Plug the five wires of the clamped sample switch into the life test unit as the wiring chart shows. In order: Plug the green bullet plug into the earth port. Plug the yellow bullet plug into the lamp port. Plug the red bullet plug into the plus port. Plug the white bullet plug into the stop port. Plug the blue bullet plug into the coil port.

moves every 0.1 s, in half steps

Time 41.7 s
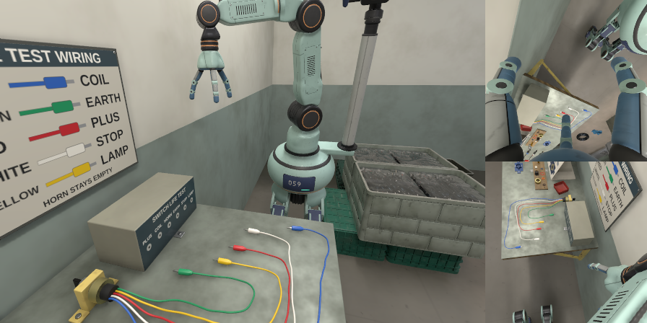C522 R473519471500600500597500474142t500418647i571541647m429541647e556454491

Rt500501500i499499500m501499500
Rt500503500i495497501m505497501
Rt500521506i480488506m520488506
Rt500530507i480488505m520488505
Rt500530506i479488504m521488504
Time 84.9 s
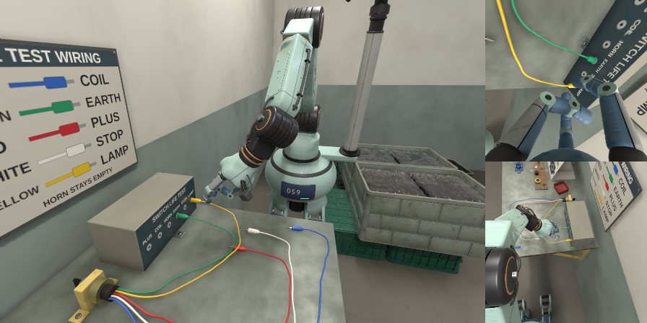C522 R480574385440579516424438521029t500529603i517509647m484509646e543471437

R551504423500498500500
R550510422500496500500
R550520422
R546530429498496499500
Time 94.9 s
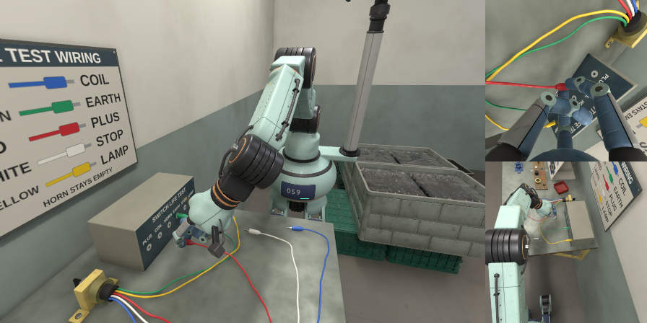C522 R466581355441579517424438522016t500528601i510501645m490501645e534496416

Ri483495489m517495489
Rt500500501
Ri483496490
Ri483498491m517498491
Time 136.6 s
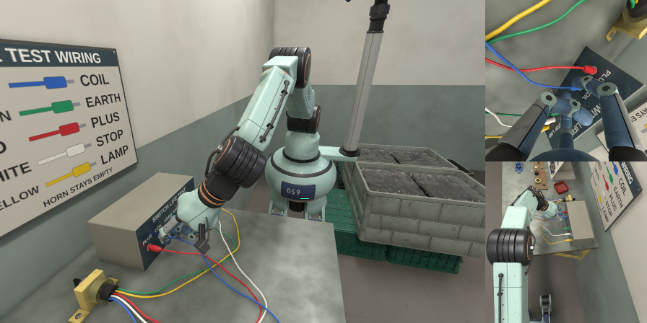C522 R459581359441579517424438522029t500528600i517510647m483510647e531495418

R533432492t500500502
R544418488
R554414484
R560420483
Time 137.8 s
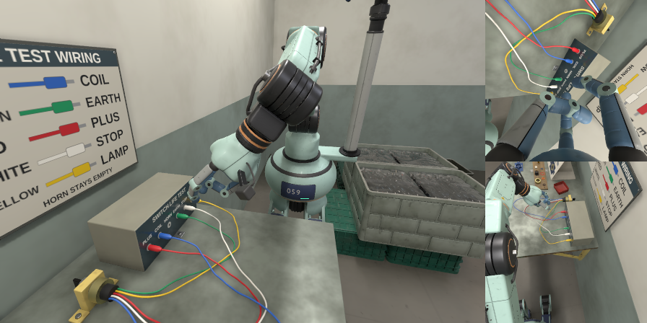C522 R478553354441579517424438522029t500528602i517510647m483510647e541484423

hold
hold
hold
hold
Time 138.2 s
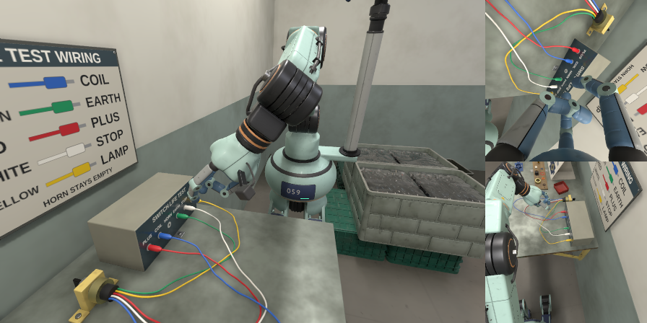C522 R478553354441579517424438522029t500528603i517510647m483510647e541484423

hold
hold
hold
hold
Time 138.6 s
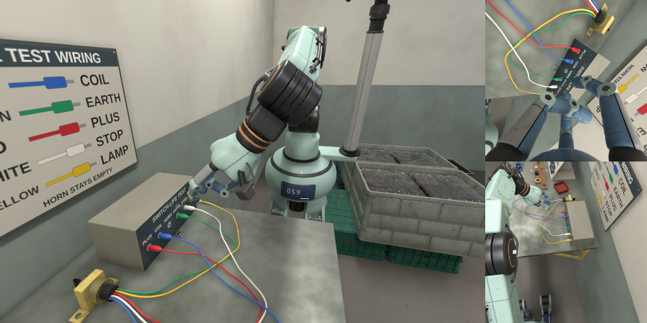C522 R478553354441579517424438522029t500528603i517510647m483510647e541484423

done
